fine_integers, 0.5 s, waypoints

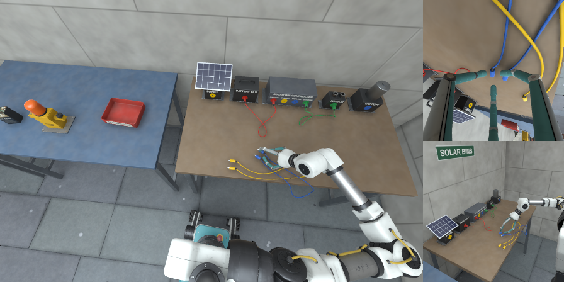R 534 -199 38, 42 41 -81, -70 71 0, 37, tips 0 -25 200, 22 13 200, -22 13 199. Base. Camera 133 1 948, 42 8 -91, 18 -98 -1
53387,-19921,3800,-9611,23551,3112,3740,0,-2522,19950,2159,1258,19969,-2171,1257,19947,0,0,0

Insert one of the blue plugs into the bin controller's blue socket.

53543,-19592,611,-8782,23831,2869,3851,0,-2433,19951,2118,1208,19974,-2117,1218,19946,4,-7,2
